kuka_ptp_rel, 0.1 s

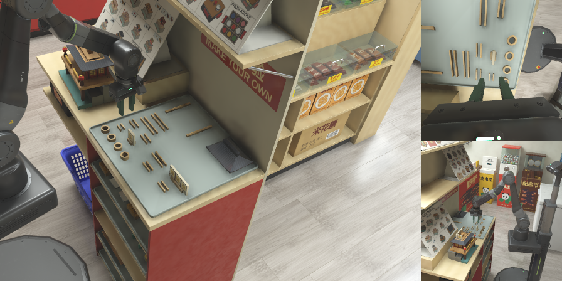R joints -2 30 96 0 54 92, 498 -49 128, 0 1 -100, -100 0 0, 32. Torso joints 487. Base. Camera -240 -1009 1179, 57 44 -69, 70 -70 12

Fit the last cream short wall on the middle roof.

PTP_REL {A1 1.88, A2 0.98, A3 0.74, A4 0.12, A5 -1.71, A6 1.36}
